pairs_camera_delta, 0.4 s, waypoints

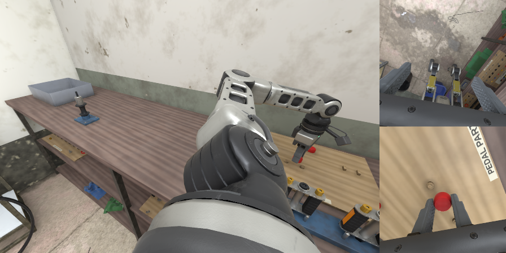R 407 115 572, 0 85 52, -79 32 -52, 30. L -426 129 -19, 0 85 52, 27 -50 82, 110. Base. Head -74 32. Camera 457, 0 -85 -52

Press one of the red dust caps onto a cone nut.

R: position x=-77 y=-12 z=-145 rotation rx=-0.1 ry=-12.2 rz=-7.3 grip=-6 | L: position x=+0 y=+0 z=+0 | base forward=+0 left=+0 turn_left=+0.0 | head pan=+0.1 tilt=+0.0
